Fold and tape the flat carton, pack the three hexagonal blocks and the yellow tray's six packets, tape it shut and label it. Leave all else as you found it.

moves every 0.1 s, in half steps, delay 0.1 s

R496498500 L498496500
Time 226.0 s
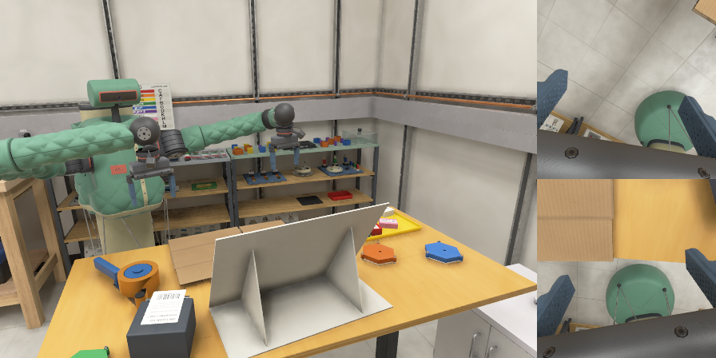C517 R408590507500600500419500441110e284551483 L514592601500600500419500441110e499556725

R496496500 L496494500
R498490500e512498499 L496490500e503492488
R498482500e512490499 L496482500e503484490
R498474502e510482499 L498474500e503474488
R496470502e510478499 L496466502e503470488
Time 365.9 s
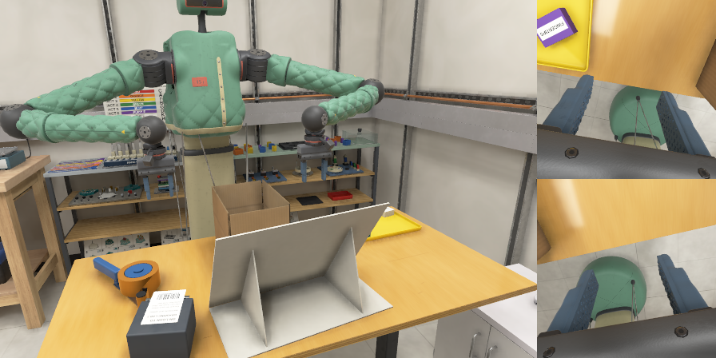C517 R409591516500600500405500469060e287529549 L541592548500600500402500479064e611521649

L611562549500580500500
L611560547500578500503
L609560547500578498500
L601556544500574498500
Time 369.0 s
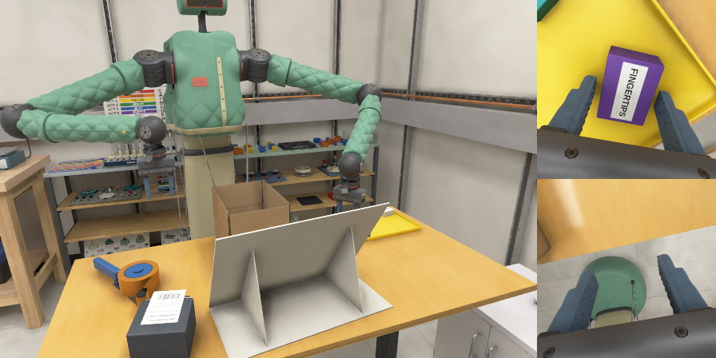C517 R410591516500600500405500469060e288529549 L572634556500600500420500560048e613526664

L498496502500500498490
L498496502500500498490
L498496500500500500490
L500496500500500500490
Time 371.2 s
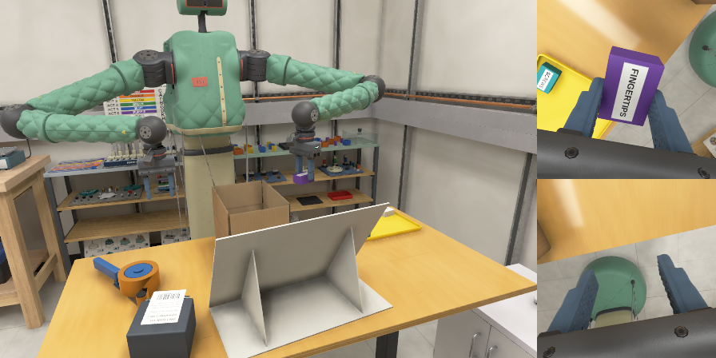C517 R409591517500600500405500469060e288529549 L527585541500600500439500579043e609517639

L381456459500516500500e445506389
L379470460500516500500e437508388
L377478458500516500500e429510388
L377486458500516500500e423516393
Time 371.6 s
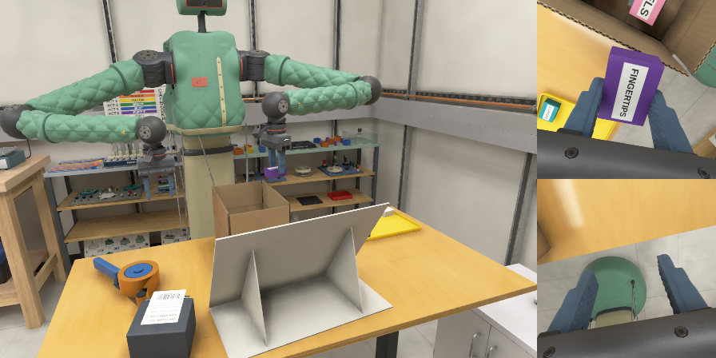C517 R409591516500600500405500469060e287529549 L502577532501600500448500586043e598516618

L375488458498518502500e417512395
L387500463498518500500
L398514466498518500500
L428548477500516500500
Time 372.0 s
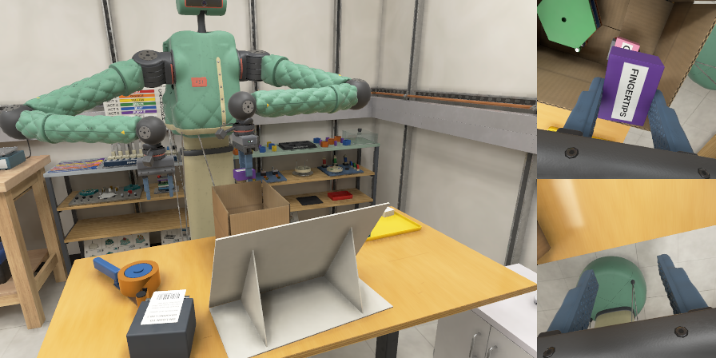C517 R409591516500600500405500469060e288529549 L475577522501600500461500592043e579519594

L455580487500514502500
L482610497498510502500
L498622500e476560504
L502632504e476560506
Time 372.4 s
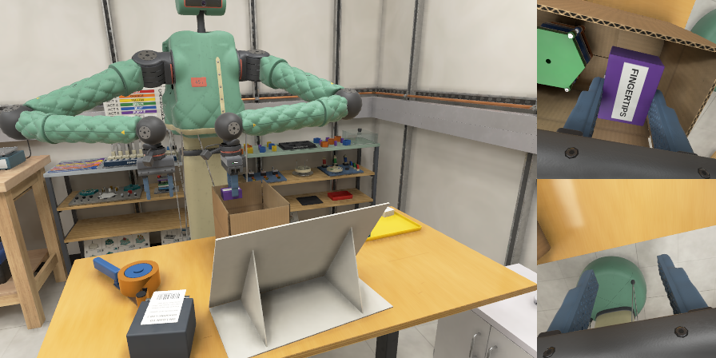C517 R409591516500600500405500469060e288529549 L468598520500600500468500595043e572530592

L502632502e474562506
L502632504
L502622504
L502590504
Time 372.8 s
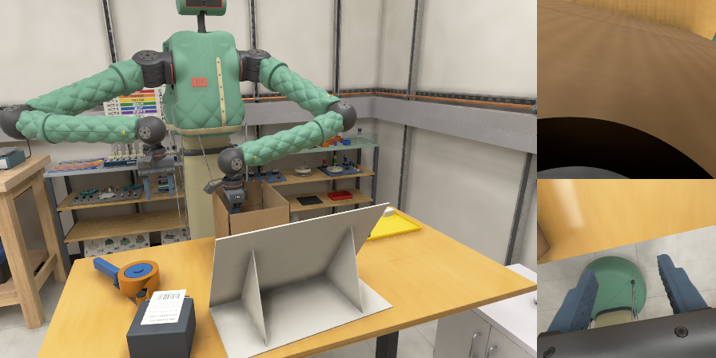C517 R409591516500600500405500469060e288529549 L469625520500600500468500595043e568542594

L502554504
L502524502
L500506504500500500514
hold
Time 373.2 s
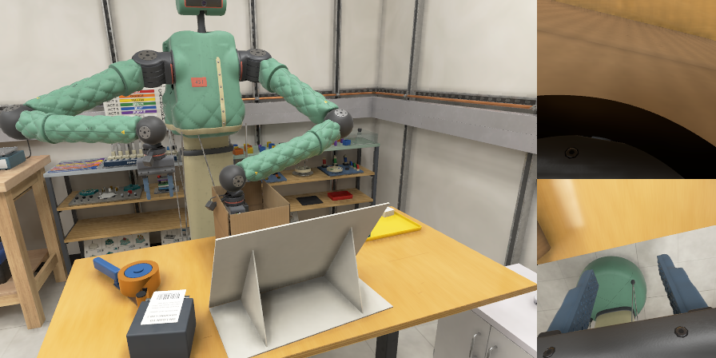C517 R409591516500600500405500469060e288529549 L469633520500600500468500595043e566546595

L502496502
hold
hold
hold
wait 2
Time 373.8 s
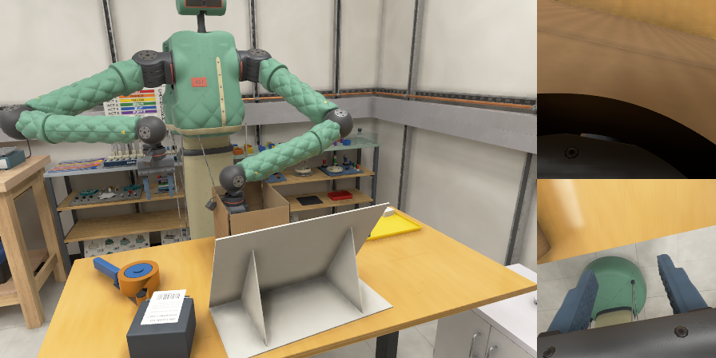C517 R409591516500600500405500469060e288529549 L469633520500600500468500595057e566546595

L502496504
L504498504
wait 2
L500496502
L500488502
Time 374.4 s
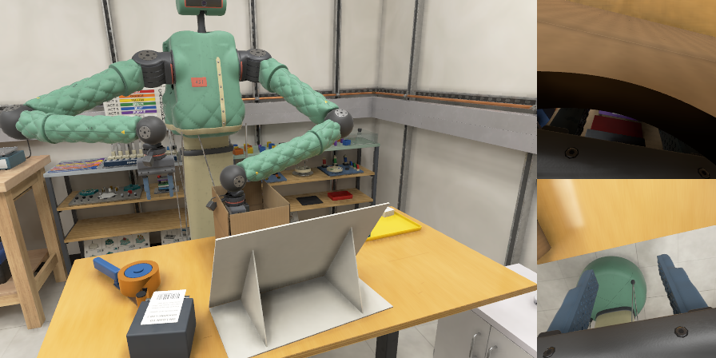C517 R409591516500600500405500469060e288529549 L469633521500600500468500595057e567546595

L500442502e503474488
L500390502e513450483
L500360502e517438481
L500360504e515442483
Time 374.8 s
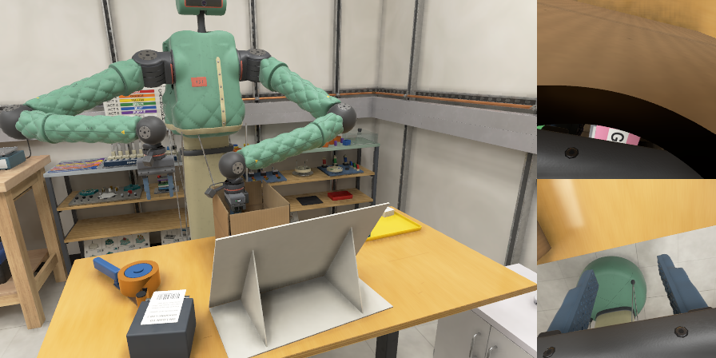C517 R409591516500600500405500469060e288529549 L469615520500600500468500595057e570537593

L500358502e511440481
L502360504e509438481
L508370505502498500500e513444489
L523386511502496500503e520448499
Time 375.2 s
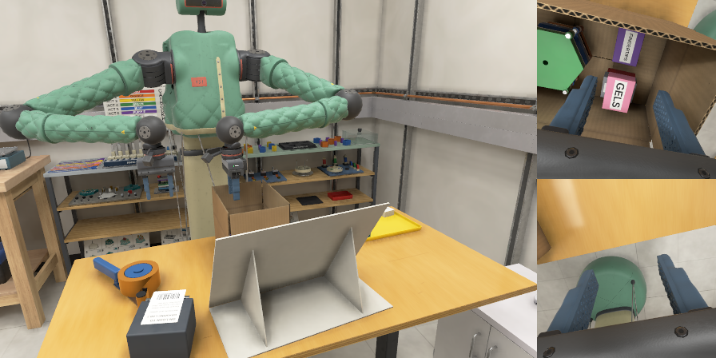C517 R409591516500600500405500469060e288529549 L470587521500600500467500595057e574524591

L550416523
L580450535500498500500
L607478547500496500500
L620496552
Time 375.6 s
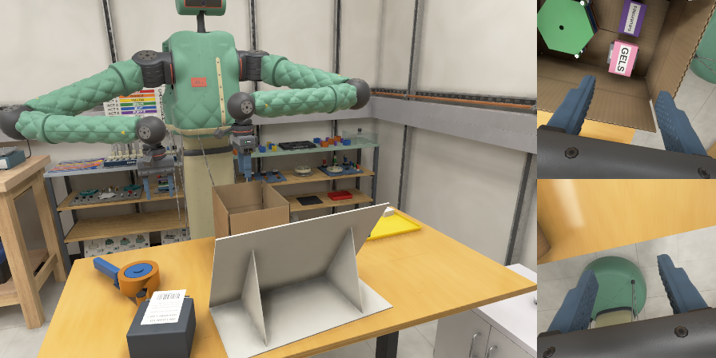C517 R409591516500600500405500469060e288529549 L484575526500600500465500594060e586518602

L628508554500496500500e574488597
L626510554500498500503
L624514552500498500500
L622520552500496500504
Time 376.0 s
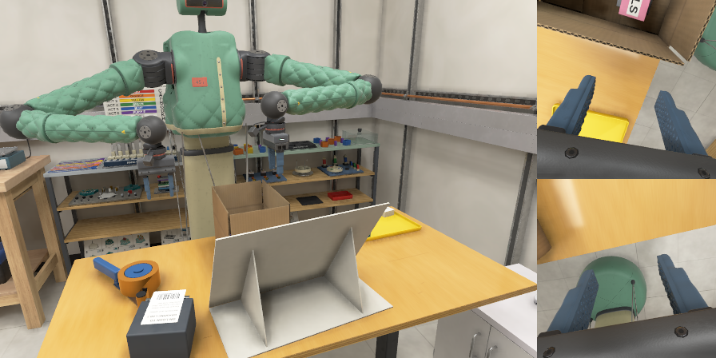C517 R409591517500600500405500469060e287529549 L507577536500600500464500593060e599515618

L624526552
L624530554502496500500e543490601
L624534554e536488598
L622536552500496498500e530490594
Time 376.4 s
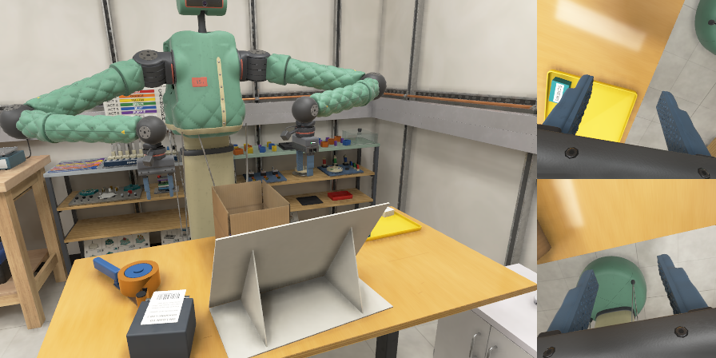C517 R409591516500600500405500469060e287529549 L532583546500600500461500592064e610514641

L622538552e524494591
L619536550500498500504e520492587
L622538552500496500500e515492583
L620538552500496500505e513488579
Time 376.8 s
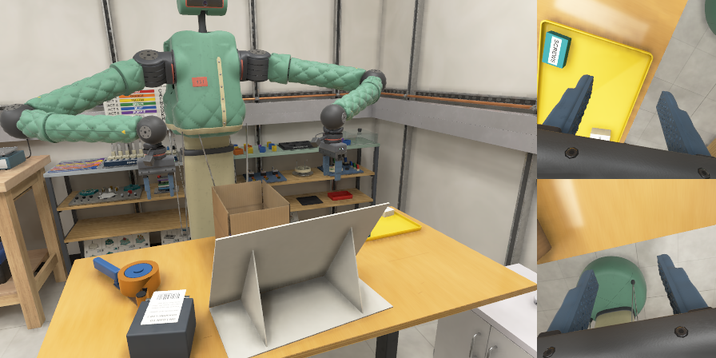C517 R410591517500600500405500469060e287529549 L561593557500600500459500591064e617510668

L619536550
L619534550500498498506
L620538552500496498500
L617536551
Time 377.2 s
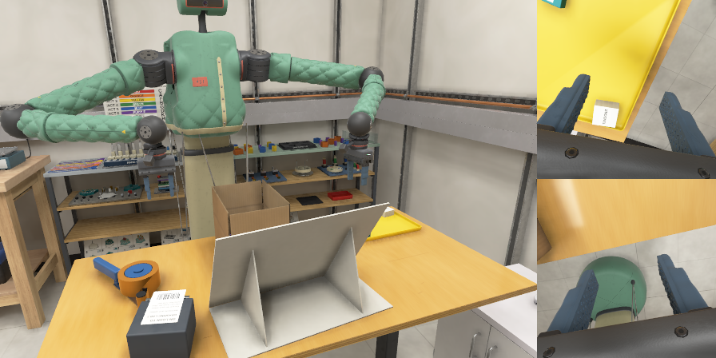C517 R410591517500600500405500469060e288529549 L583600566500600500458500591070e619508680

L620536552500496500500
L619534550e500490534
L620536552500496498500
L607532545500496498503
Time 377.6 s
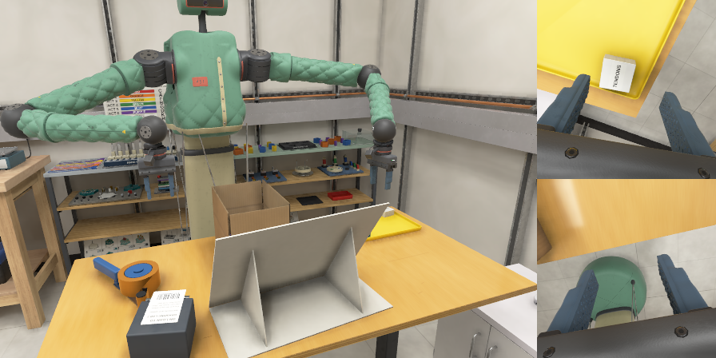C517 R410591517500600500405500469060e288529549 L609608576500600500456500590070e619506693

L572520533
L525504512
hold
hold
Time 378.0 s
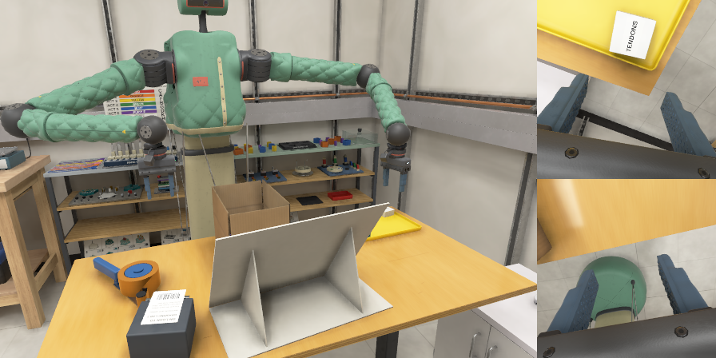C517 R410591517500600500405500469060e287529549 L621612581500600500454500589073e619505697

hold
hold
hold
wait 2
L494496498
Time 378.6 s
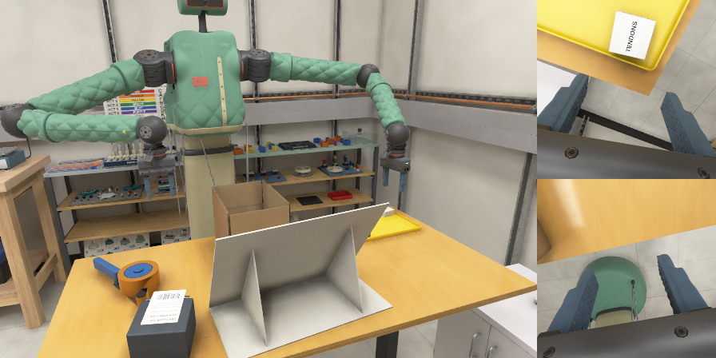C517 R410591517500600500405500469060e288529549 L621612581500600500454500589073e619505697

hold
hold
hold
L481532491
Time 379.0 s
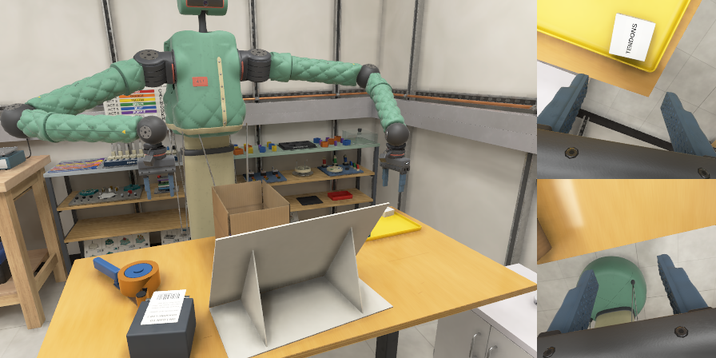C517 R410591517500600500405500469060e288529549 L621612581500600500454500589073e619505697

L465566482
L463584480
L479574487e497534448
L490558495
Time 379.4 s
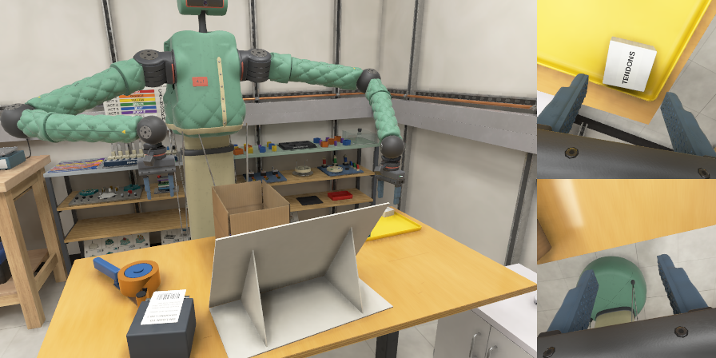C517 R410591516500600500405500469060e288529549 L615628577500600501454499589073e619511689

L496542500
L496522504
hold
hold
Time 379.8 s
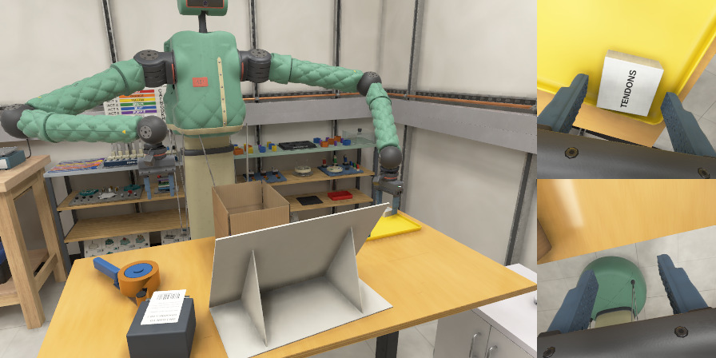C517 R410591517500600500405500469060e288529549 L615634577500600500454500589073e618513687

L498496500500500500460
L498498500500500500460
L498498500500500500460
hold
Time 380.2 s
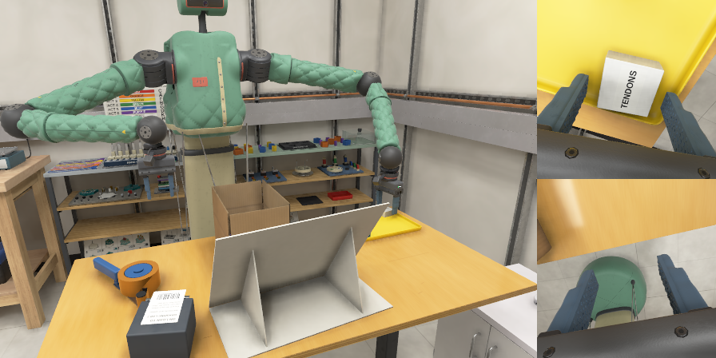C517 R410591517500600500405500469060e287529549 L615634577500600500454500589073e618514686

hold
hold
hold
L498496502500500500460
L498496500500500500490
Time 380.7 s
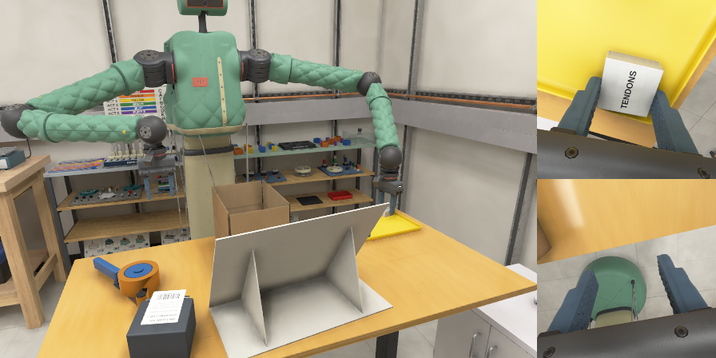C517 R410591517500600500405500469060e287529549 L615634577500600500454500589048e618514686

L498496500500500500490
L496496500498500500490
hold
L498496502
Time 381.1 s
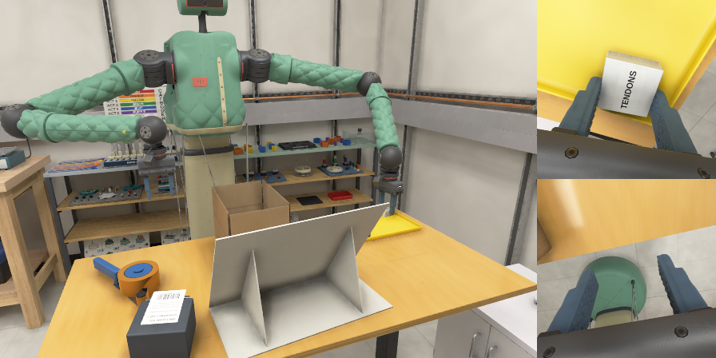C517 R410591517500600500405500469060e288529549 L615634577500600500454500589048e618514687

hold
hold
hold
L494442500
L488390499
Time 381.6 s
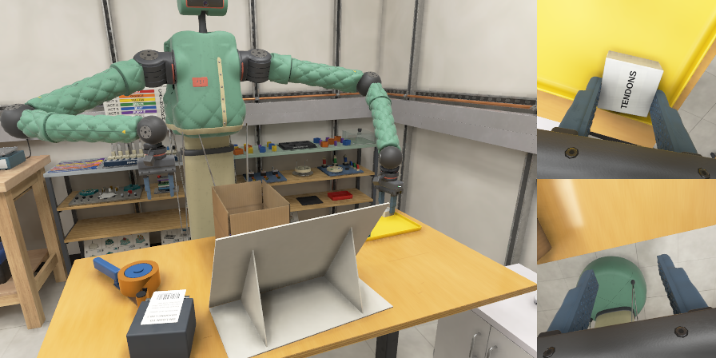C517 R410591517500600500405500469060e287529549 L615634577500600500454500589048e618513688

L465376488500502498500
L434404478
L405428462502504500500
L389444455e500504444
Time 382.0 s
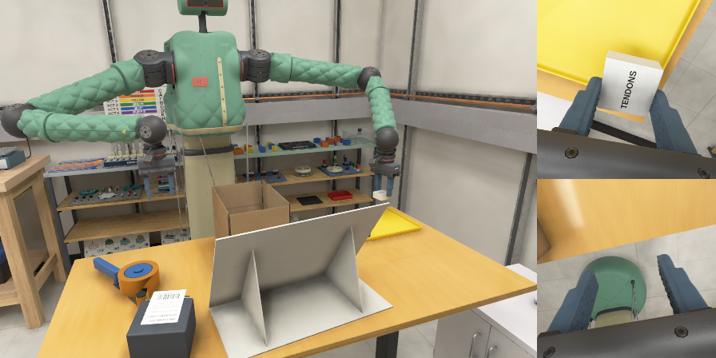C517 R409591517500600500405500469060e287529549 L608613575501600499455501589048e619508691

L377452450
L377450450500504500500
L377450454
L377448456500504502500
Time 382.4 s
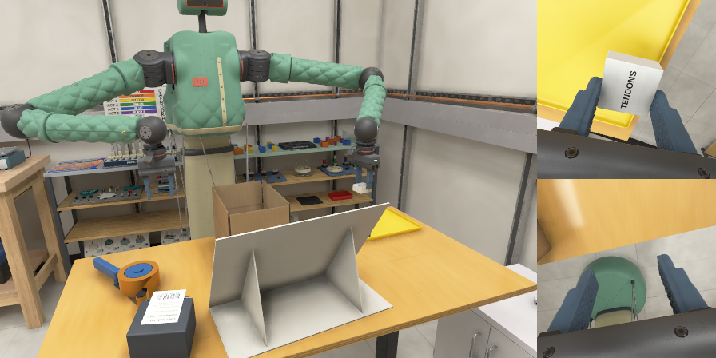C517 R410591516500600500405500469060e288529549 L581602564501600500457500590048e619510678

L377450456e488514409
L377450452500504500500e486510401
L375450450
L375452450500504500500
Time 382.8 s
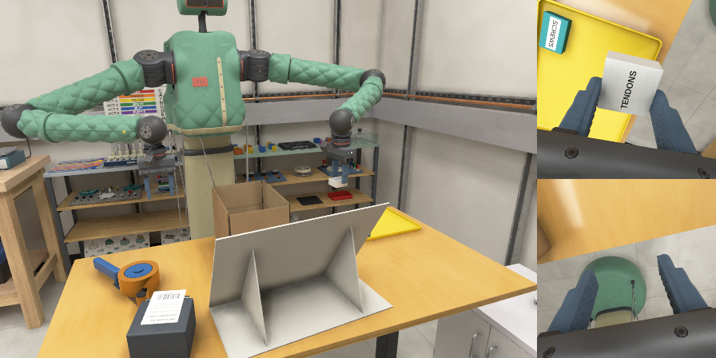C517 R410591517500600500405500469060e288529549 L560593556500600500459500591048e617511665

L379454454
L377452454500504500500e465512386
L377454454e461508384
L373458452500504502500e452508379
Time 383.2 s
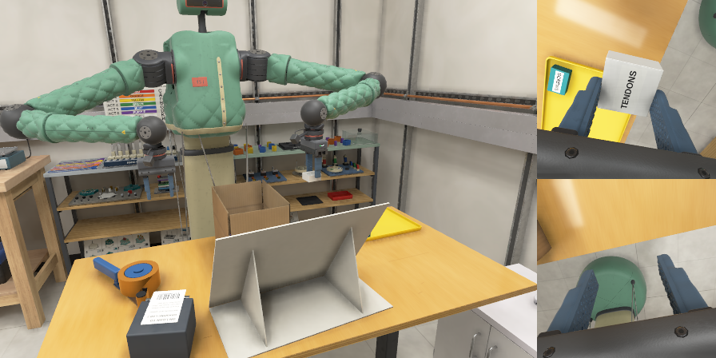C517 R409591516500600500405500469060e288529549 L534584546501600500461500592048e611514645

L373466452e444512379
L377472452500504500500e436516382
L373480452e428516380
L371486450498504500500e420514381
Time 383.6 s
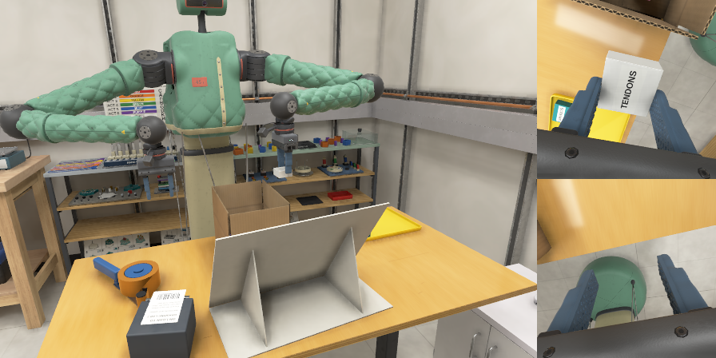C517 R409591516500600500405500469060e287529549 L505577534501600501464500593048e597516615

L375488452
L375492452498502502500
L393510459498502502500
L414534469498504500500
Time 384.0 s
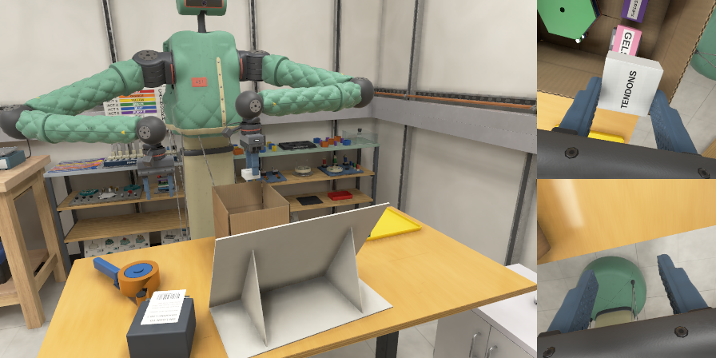C517 R409591516500600500405500469060e287529549 L482575525500600500465500594048e584518599

L447572481500504500500e447540461
L475602492e463552484
L494626500e474564502
L500634504e476570508
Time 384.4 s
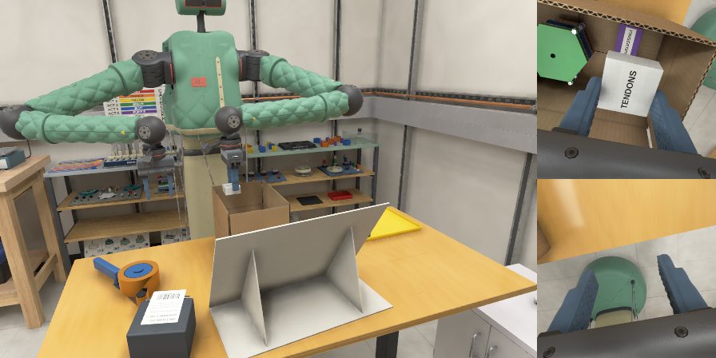C517 R409591516500600500405500469060e288529549 L469589520501600501467499594048e573525591

L504634504498502500500e477568510
L502630502e472564508
L502600504
L500558504
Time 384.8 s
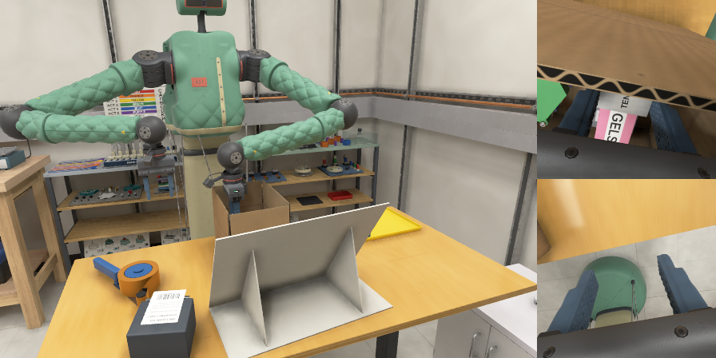C517 R409591516500600500405500469060e288529549 L469617520500600501468499595048e569538593

L502524504
L502506504500500500514
L502496502
hold
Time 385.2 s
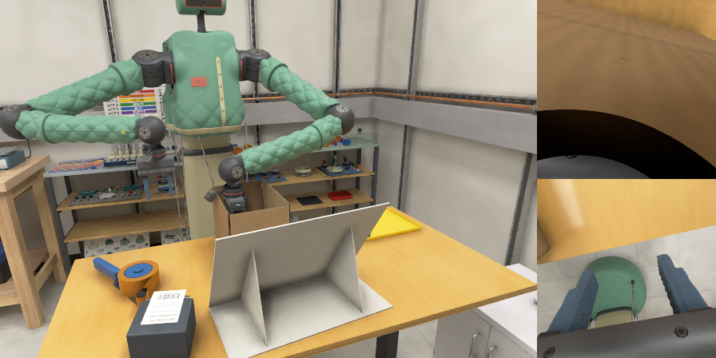C517 R409591516500600500405500469060e288529549 L469625520501600500468500595048e568542594

hold
hold
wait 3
L504498504
hold
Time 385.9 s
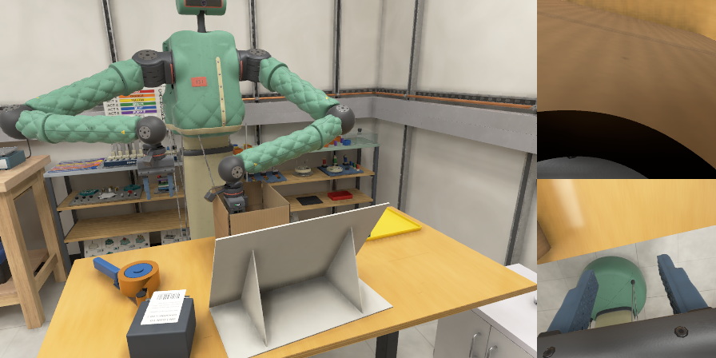C517 R409591516500600500405500469060e288529549 L469625520500600500468500595062e568542594

hold
hold
L500444502
L502390502
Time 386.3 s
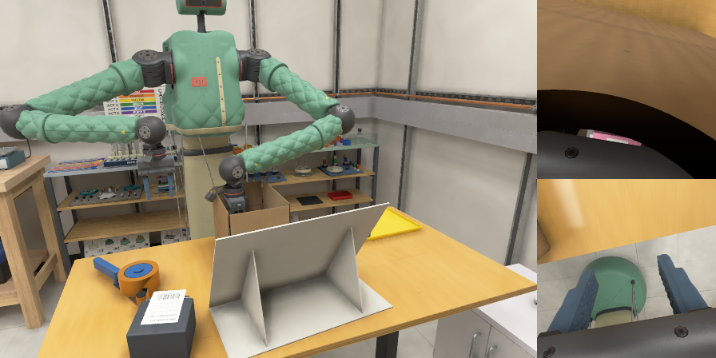C517 R409591516500600500405500469060e288529549 L469625521501600501468500595062e568541594

L502358502e519436483
L502358504500496500503e515434481
L502362504500482500500
L504366502500468500504
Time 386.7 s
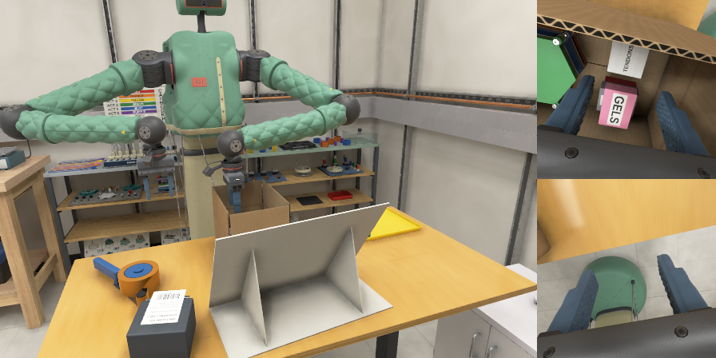C517 R409591516500600500405500469060e288529549 L469601521500600500467500594062e572531592

L522386507500460500500
L549414511500458500500
L583450517500458500500e549478543
L610478521500458500504e560488562
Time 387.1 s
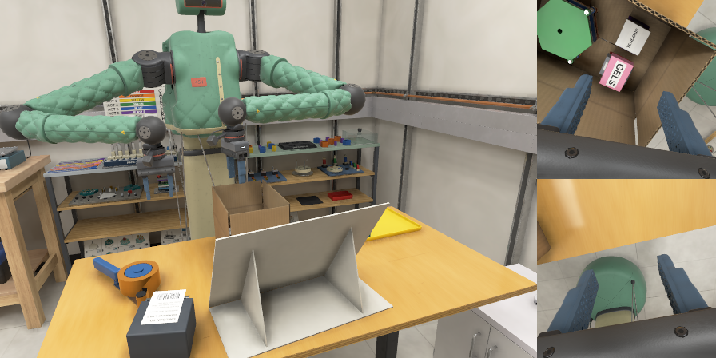C517 R409591516500600500405500469060e288529549 L476577522501600500441501581066e581521596

L628498524500458500500e567494578
L630506526500460502500e563498582
L630510524500458500500
L626518522500458500504
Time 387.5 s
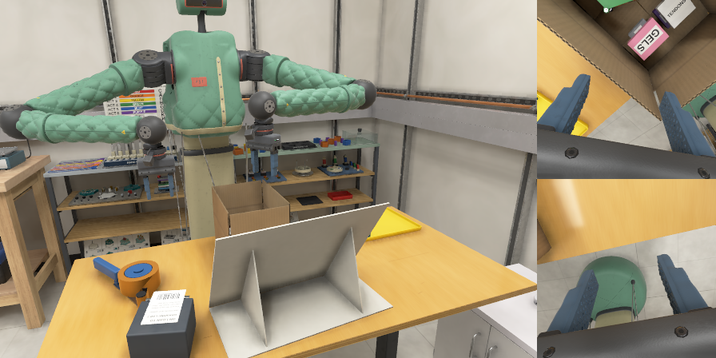C517 R409591517500600500405500469060e287529549 L501577526500600500420500560070e595519614

L626528522500458500500
L624540524500458500500
L622550522500458500500e533508572
L618560523500460500504e524512563
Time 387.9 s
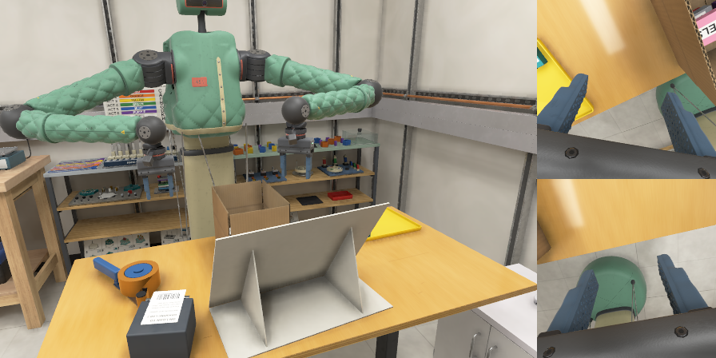C517 R409591516500600500405500469060e287529549 L524582529500600500407500536074e603520628

L616564521500458500500e520512557
L614568523500458500500
L611566519500460498500
L614570521500458498504
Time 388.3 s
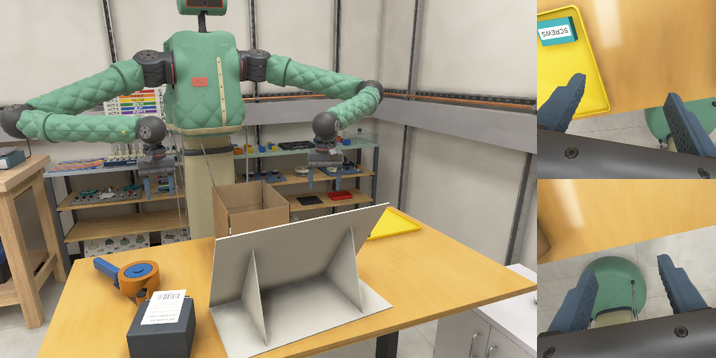C517 R409591517500600500405500469060e287529549 L551597533500600500400500504078e609523646

L612568521500458500500
L606564521498462500500e504514530
L565540514498476498500
hold
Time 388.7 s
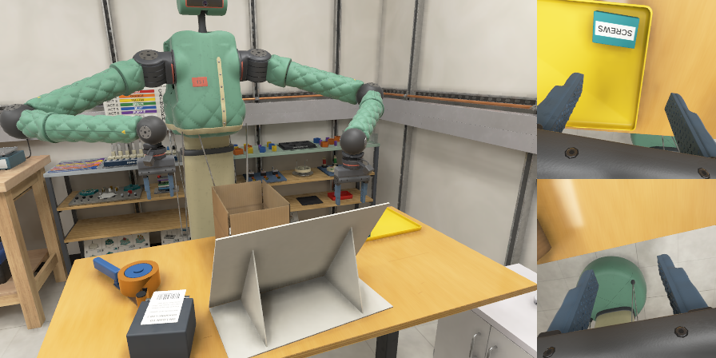C517 R410591517500600500405500469060e287529549 L571610536499600500402500478082e611525653

L498498502
L496496500500500500500
hold
hold
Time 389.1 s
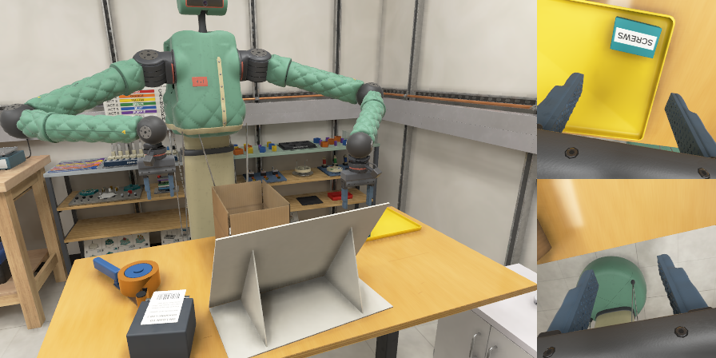C517 R410591517500600500405500469060e288529549 L574612537500600500403500474082e611525654

L498496502
hold
L496496502
L494496500
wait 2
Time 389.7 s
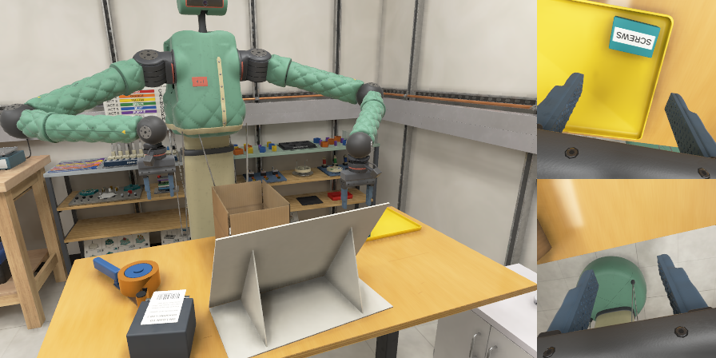C517 R410591517500600500405500469060e288529549 L574612537500600500403500474082e611525654

hold
L505532482
L510566463
L506584464
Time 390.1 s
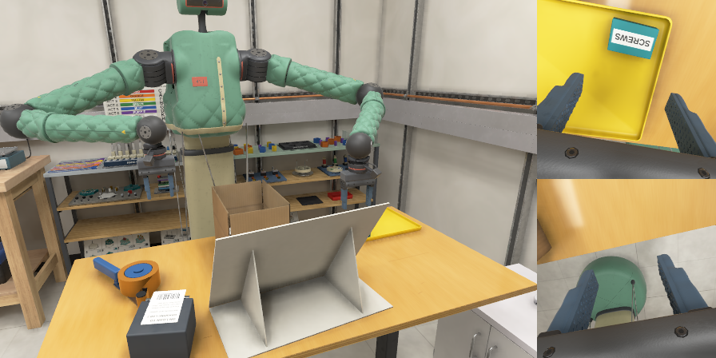C517 R409591517500600500405500469060e287529549 L574614535500600500403500474082e611526653

L504578476e473538454
L501560492
L502542500
L500520504
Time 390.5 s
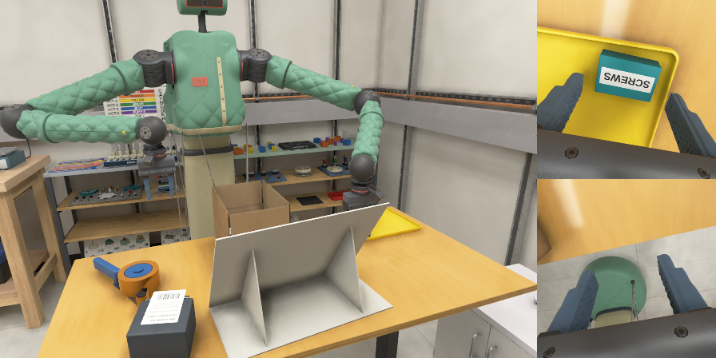C517 R410591516500600500405500469060e287529549 L575632530500600500403500474082e606534646

L498504502
hold
L498498500500498500460
L498498500500498500460
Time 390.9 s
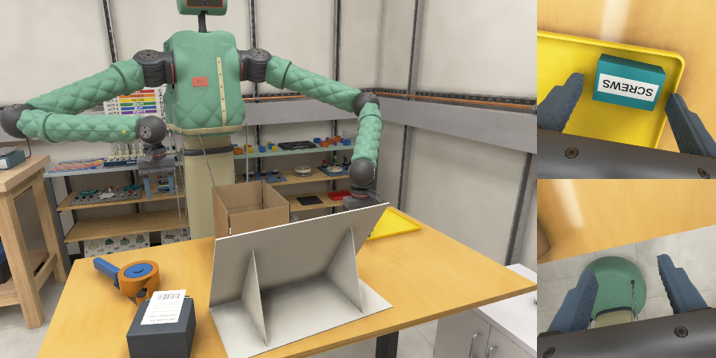C517 R409591517500600500405500469060e287529549 L575634530500600500403500474082e606535646

L498498502500500500460
L500496502500500500460
L500498502500500500490
L500498502500500500490
